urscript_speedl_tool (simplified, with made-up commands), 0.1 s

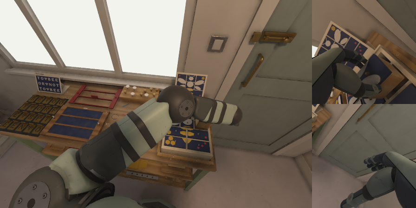R 484 369 104, 0 100 0, 44 0 90, 81, tips 13 -10 103, 18 89 104, 3 90 105, -11 90 102. L 262 570 407, -7 100 5, -19 4 -98, 49, tips 14 -9 105, 20 -71 106, 5 -70 105, -8 -36 47. Base. Head 26 49. Camera 727, 0 75 66, 100 0 0

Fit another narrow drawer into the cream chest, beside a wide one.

right: speedl(in_tool([0.000, 0.000, 0.000, 0.00, 0.00, 0.00]), a=5)
right: rq_move(0)
right: set_thumb([0.000, 0.000, 0.000])
right: set_index([0.000, 0.000, 0.000])
right: set_middle([0.000, 0.000, 0.000])
right: set_ring([0.000, 0.000, 0.000])
left: speedl(in_tool([0.014, 0.004, 0.015, 0.00, 0.00, 0.00]), a=5)
left: rq_move(148)
left: set_thumb([0.000, 0.000, 0.000])
left: set_index([0.000, 0.000, 0.000])
left: set_middle([0.000, 0.000, 0.000])
left: set_ring([0.000, 0.000, 0.000])
set_base([0.000, 0.000, 0.00])
set_head([0.00, 0.00])
